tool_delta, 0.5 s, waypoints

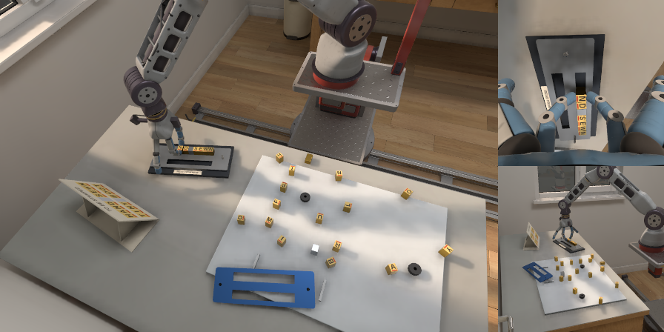R -299 712 590, 1 100 4, 12 -4 99, 126, tips 18 -98 131, 18 104 128, -18 14 150, -18 -15 149. Camera 758, -7 82 57, 100 8 0

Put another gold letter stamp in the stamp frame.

R498500501i500500501m500504500r500496500
